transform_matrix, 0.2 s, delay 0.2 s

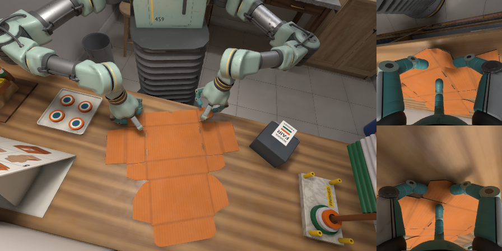R 445 -165 7, 0 20 -98, 1 98 20, 48, tips 0 -34 133, 27 15 133, -27 15 133. L 446 101 48, 0 -19 -98, 0 98 -19, 51, tips 0 37 135, 27 -16 133, -27 -16 133. Base. Camera 819 -81 633, -47 16 -87, 15 98 11
right matrix: -1.000 0.009 0.002 0.445 0.010 0.980 0.198 -0.165 0.000 0.198 -0.980 0.007; gripper: 0.048; thumb: 0.000 -0.034 0.133; index: 0.027 0.015 0.133; middle: -0.027 0.015 0.133
left matrix: -1.000 -0.003 0.003 0.446 -0.004 0.981 -0.195 0.101 -0.003 -0.195 -0.981 0.048; gripper: 0.051; thumb: 0.000 0.037 0.135; index: 0.027 -0.016 0.133; middle: -0.027 -0.016 0.133
base: 0.000 0.000 0.000

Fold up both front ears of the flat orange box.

right matrix: -1.000 0.007 -0.001 0.444 0.006 0.977 0.211 -0.164 0.003 0.211 -0.977 0.003; gripper: 0.045; thumb: 0.000 -0.028 0.133; index: 0.027 0.016 0.133; middle: -0.027 0.016 0.133
left matrix: -1.000 -0.004 -0.002 0.446 -0.003 0.944 -0.330 0.053 0.003 -0.330 -0.944 0.056; gripper: 0.042; thumb: 0.000 0.024 0.131
